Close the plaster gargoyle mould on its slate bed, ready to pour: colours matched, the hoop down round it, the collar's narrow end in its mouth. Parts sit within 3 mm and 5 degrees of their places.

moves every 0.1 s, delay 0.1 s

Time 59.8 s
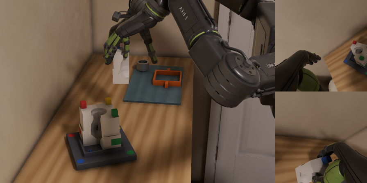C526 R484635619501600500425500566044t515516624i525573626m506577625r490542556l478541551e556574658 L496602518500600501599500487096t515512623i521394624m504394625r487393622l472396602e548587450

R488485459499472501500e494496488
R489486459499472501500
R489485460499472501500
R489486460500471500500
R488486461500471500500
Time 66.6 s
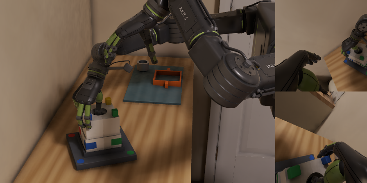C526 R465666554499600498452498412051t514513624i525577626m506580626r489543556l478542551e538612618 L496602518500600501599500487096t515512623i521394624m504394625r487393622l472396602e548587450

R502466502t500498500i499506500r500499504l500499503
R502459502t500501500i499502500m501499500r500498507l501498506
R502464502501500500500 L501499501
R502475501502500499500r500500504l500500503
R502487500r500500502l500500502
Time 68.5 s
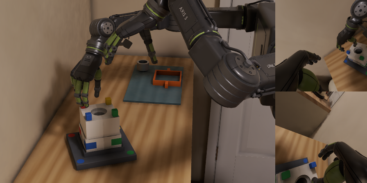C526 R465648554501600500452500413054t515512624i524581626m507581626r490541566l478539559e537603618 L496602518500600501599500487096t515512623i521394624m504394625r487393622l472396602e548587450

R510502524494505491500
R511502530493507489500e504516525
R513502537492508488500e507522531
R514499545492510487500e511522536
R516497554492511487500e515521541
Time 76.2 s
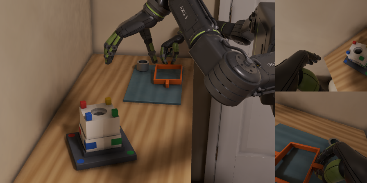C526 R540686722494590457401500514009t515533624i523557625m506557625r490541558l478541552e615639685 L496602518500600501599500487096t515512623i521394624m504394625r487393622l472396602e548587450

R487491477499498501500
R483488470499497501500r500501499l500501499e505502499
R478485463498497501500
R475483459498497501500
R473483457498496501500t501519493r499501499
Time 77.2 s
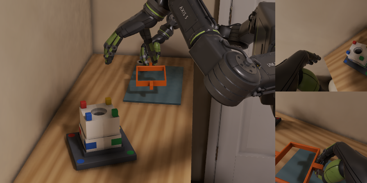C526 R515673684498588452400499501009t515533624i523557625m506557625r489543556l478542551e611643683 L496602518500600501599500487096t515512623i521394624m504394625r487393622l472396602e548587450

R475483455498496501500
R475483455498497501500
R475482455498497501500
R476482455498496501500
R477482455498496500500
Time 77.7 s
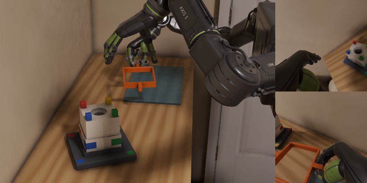C526 R501664660501586450400498494009t515533624i523557625m506557625r489543556l478542551e598645679 L496602518500600501599500487096t515512623i521394624m504394625r487393622l472396602e548587450

R477483455498496500500
R477483455498496501500
R478483454498496501500
R479483454498496501500
R479483454498496500500
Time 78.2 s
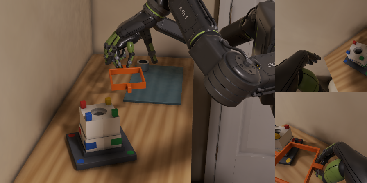C526 R487654634506585447401497485009t515533624i523557625m506557625r489543556l478542551e578646668 L496602518500600501599500487096t515512623i521394624m504394625r487393622l472396602e548587450

R479483454498496500500
R480482454498496501500
R481482454498496501500
R480483454498497500500
R480484453498497500500
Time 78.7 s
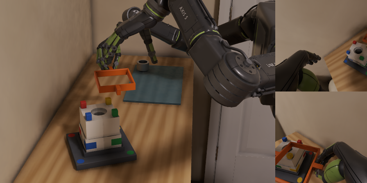C526 R476646611510583445402497478009t515533624i523557625m506557625r489543556l478542551e564643658 L496602518500600501599500487096t515512623i521394624m504394625r487393622l472396602e548587450

R480486453498496501500
R481491453498496501500m500492497r500501500
R482499456498497500500
R487511468498497500500
R493521482
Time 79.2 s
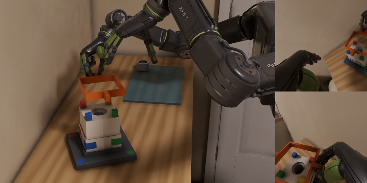C526 R465643586514581444404497472009t515534624i523557625m507557625r490543556l478542551e550636641 L496602518500600501599500487096t515512623i521394624m504394625r487393622l472396602e548587450

R498522493
R501516499
R502508502
hold
hold
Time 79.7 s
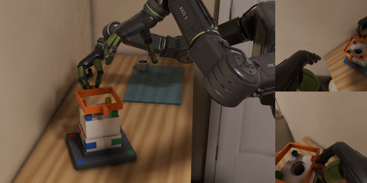C526 R463652583514581443404496471009t515534624i523557625m507557625r490543556l478542551e550639637 L496602518500600501599500487096t515512623i521394624m504394625r487393622l472396602e548587450

hold
hold
hold
R501498502
R501498503
hold
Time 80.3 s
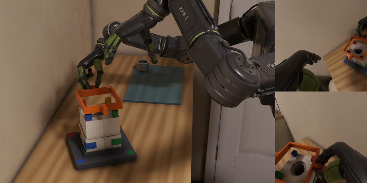C526 R463652583514581443404496471009t515534624i523557625m507557625r490543556l478542551e550639637 L496602518500600501599500487096t515512623i521394624m504394625r487393622l472396602e548587450

hold
hold
R502499501500501499500
R502500501
R502501501501501499500
R502502501502501499500
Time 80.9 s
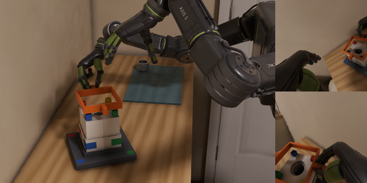C526 R463652584514581443404497472009t515534624i523557625m507557625r490543556l478542551e550639637 L496602518500600501599500487096t515512623i521394624m504394625r487393622l472396602e548587450

R501503500502500499500
R501504500503500499500
R501504500503500499500
R501504500503500499500
R501503500
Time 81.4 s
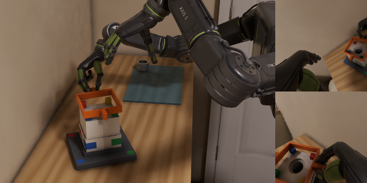C526 R463655584516584447404501472009t515534624i523557625m507557625r490543556l478542551e549638636 L496602518500600501599500487096t515512623i521394624m504394625r487393622l472396602e548587450

R502501500501500500500t503519493
hold
hold
hold
R500501499
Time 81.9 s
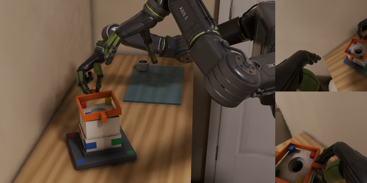C526 R464656583516585449404502472009t515534624i523557625m507557625r490543556l478542551e549638636 L496602518500600501599500487096t515512623i521394624m504394625r487393622l472396602e548587450

R500504497
R500505498
R501505500
R502502503
R504500504
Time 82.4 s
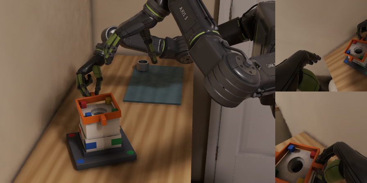C526 R463659582516585449404502472009t515534624i523557625m507557625r490543556l478542551e549639635 L496602518500600501599500487096t515512623i521394624m504394625r487393622l472396602e548587450

R504499504499500502500
R503500503498500504500
R502503503496500503500
R501505502496500500500
R500505501497500499500
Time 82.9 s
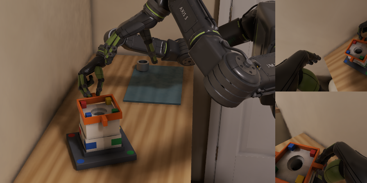C526 R464660584513583446404497472009t516534624i523557625m507557625r490543556l478542551e552642636 L496602518500600501599500487096t515512623i521394624m504394625r487393622l472396602e548587450

R501504500
R502505500
R502505500
hold
hold
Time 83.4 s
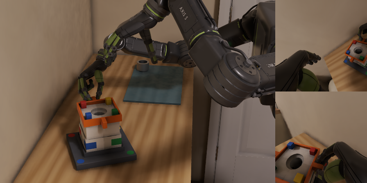C526 R464663583514582445404498472009t515534624i523557625m507557625r490543556l478542551e552643636 L496602518500600501599500487096t515512623i521394624m504394625r487393622l472396602e548587450

hold
R501502501
R501506501
R502510501
R502513501
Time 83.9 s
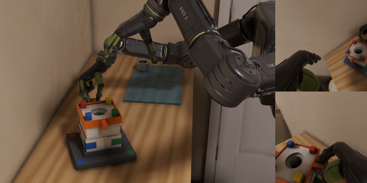C526 R463665583514582445404498472009t515534624i523557625m507557625r490543556l478542551e552644635 L496602518500600501599500487096t515512623i521394624m504394625r487393622l472396602e548587450

R502515501
R502516501t501519494m498491496
R501514501
R501512501500500501500
R502509501
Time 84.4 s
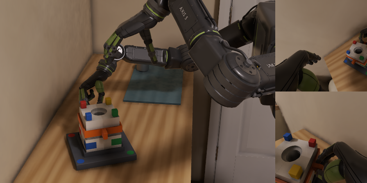C526 R463673583514582445404498472009t515534624i523557625m506557625r490543556l478542551e554646634 L496602518500600501599500487096t515512623i521394624m504394625r487393622l472396602e548587450

R502505501499500501500
R501501501
hold
hold
Rt501510497i500495498m500496498
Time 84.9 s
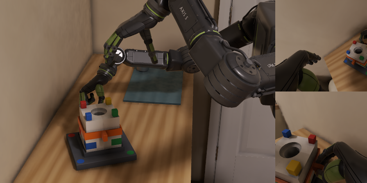C526 R464676583513582444404496472009t515534624i523557625m505557625r490543556l478542551e554648634 L496602518500600501599500487096t515512623i521394624m504394625r487393622l472396602e548587450

R501498502t500501500i500500501m500499500
R501497502t500498500i500502500m500502500
R501496503t500496500i499504500m500504500
R502489506t500490499i500511499m500511499r500499502l500499501e499495507
R504482512501502501500t500479499i500523499m500523499r500500504l501497503
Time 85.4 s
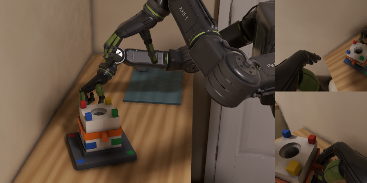C526 R463676584513582444404496472014t515531625i523560626m505560625r490543556l478542551e554648634 L496602518500600501599500487096t515512623i521394624m504394625r487393622l472396602e548587450

R510483528503506501500t500470500i500530500m500530500r500499504l500498504
R516490545505509501500t500474500i500527500m501527500r501497504l501498506
R519496556506511501500r500497504
R520500560507512501500r500500503l501500504
R521503562507512500500r500501504
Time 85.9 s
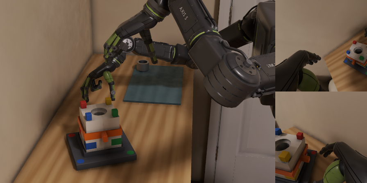C526 R470670605503587450401496487083t515498624i523596625m506595625r490540562l479539557e566650653 L496602518500600501599500487096t515512623i521394624m504394625r487393622l472396602e548587450

R520504561507512500500r500500502l500500502
R520504561507512499500r500500502
R520504561507512499500t500501500r500499501
R520504561507512499500r500500501
R519504561507512499500
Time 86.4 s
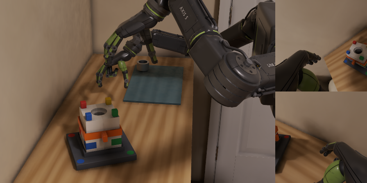C526 R479673635494592461400497508084t515497624i523596625m506596625r490540565l478539560e580650666 L496602518500600501599500487096t515512623i521394624m504394625r487393622l472396602e548587450

R519504561507512498500
R519504561508512498500
R519504561508512498500
R519504560507512497500e519486517
R519504560507512497500
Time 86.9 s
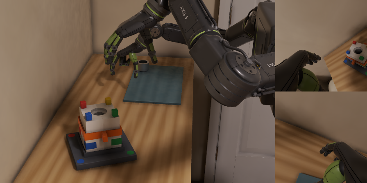C526 R491676673490597477405498532084t515498624i523596625m506596625r490540566l478539560e595644679 L496602518500600501599500487096t515512623i521394624m504394625r487393622l472396602e548587450

R519504561507512497500
R519504561507512497500
R519504561507512496500
R519504560506513496500
R518503560506513496500
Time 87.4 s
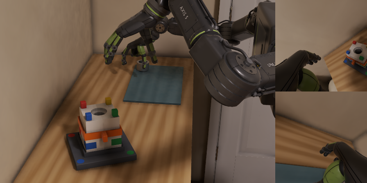C526 R501680706493599491415499552084t515498624i523596625m506596625r490540566l478539560e601638684 L496602518500600501599500487096t515512623i521394624m504394625r487393622l472396602e548587450

R517503555506511496500
R515502550506510496500
R512501537504508497500
R508501524503505498500
R504500511502503499500
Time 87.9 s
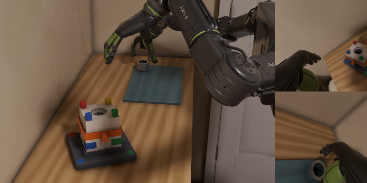C526 R509682731499600498425500567084t515498624i523596625m506596625r490540566l478539560e598635684 L496602518500600501599500487096t515512623i521394624m504394625r487393622l472396602e548587450

hold
R501498499501500500500
hold
R501500498t500506500i500495500m500495500
R500509496
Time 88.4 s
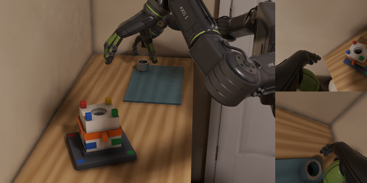C526 R510682735500600500427499568084t515498624i523596625m506596625r490540566l478539560e597635684 L496602518500600501599500487096t515512623i521394624m504394625r487393622l472396602e548587450

R500517495t500506500i500495500m500495500
R501520496t500506500i500495500m500495500
R501516498t500505500i500495500m500495500
R501508499t500505500i500495500m500495500
Rt500505500i500495500m500495500
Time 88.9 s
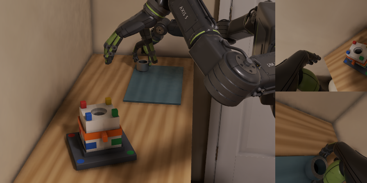C526 R510690734500600500427500568067t515507624i523588625m506588625r490540566l478539560e596638682 L496602518500600501599500487096t515512623i521394624m504394625r487393622l472396602e548587450

Rt500505500i500495500m500495500
Rt500505500i500495500m500495500
Rt500504500i500495500m500499500
Rt501500500i501500500
Rt501513499i500494500m500494499r500500499l501500499
Rt502526496i499488499m500487498r500500497l501500497
Rt502535492i498483498m500483496
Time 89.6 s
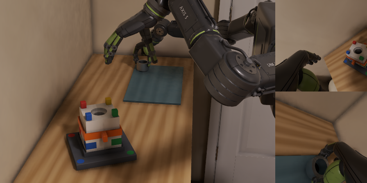C526 R510691734500600500427499568053t515514624i524581626m506582625r490540565l479539559e596638682 L496602518500600501599500487096t515512623i521394624m504394625r487393622l472396602e548587450

Rr500500497
R501495499t503535491i498481497m500482496r500500497l501500497
R501491499
R501484499r500500497
R501480499r500500497l500500498
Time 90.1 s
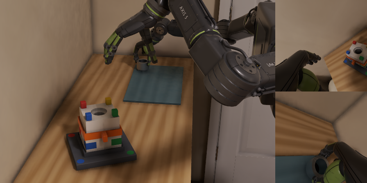C526 R510688733500600500427500568052t515514625i524581626m506582625r490540560l479539555e597638683 L496602518500600501599500487096t515512623i521394624m504394625r487393622l472396602e548587450

R501480499
R500484499
R500490499r500501498l500501498
hold
hold
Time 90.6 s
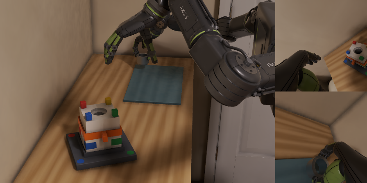C526 R510682734500600500427499568052t515514625i524581626m506582625r490540558l479540552e597636684 L496602518500600501599500487096t515512623i521394624m504394625r487393622l472396602e548587450

Rr499501499l500501499
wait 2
R501498498r500502499l500501500
R501498497
R501497497
R501497498
hold
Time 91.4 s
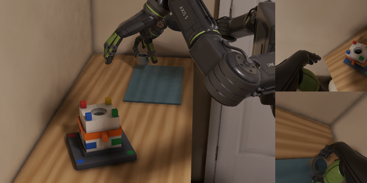C526 R510682733500600500427499568052t515514625i524581626m506582625r490543556l478542551e598636684 L496602518500600501599500487096t515512623i521394624m504394625r487393622l472396602e548587450

hold
R499496491500499500500
R497493481500497500500
R495490469500495500500
R493487460500493500500e506499502
R490485451500491500500e503499501
